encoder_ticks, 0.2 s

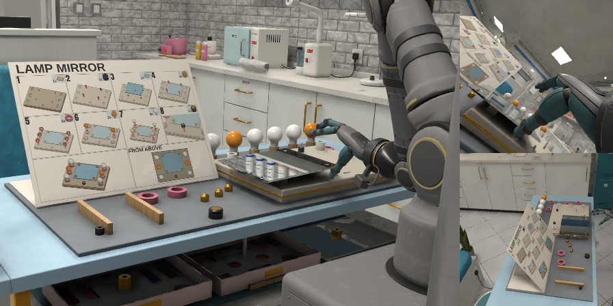R joints 9 34 -32 138 -36 -94 22, 467 -156 960, 83 3 -56, 56 2 83, 81, tips 13 -10 103, 20 86 105, 5 87 105. Torso joints 537. Base. Camera -365 647 1234, 80 -55 -24, -56 -83 4
2151,2436,1679,3613,1643,982,2294,81,13,-10,103,20,86,105,5,87,105,537,0,0,2048

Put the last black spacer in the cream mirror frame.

2148,2429,1677,3615,1645,994,2297,81,13,-5,104,21,86,105,5,85,105,537,0,0,2048
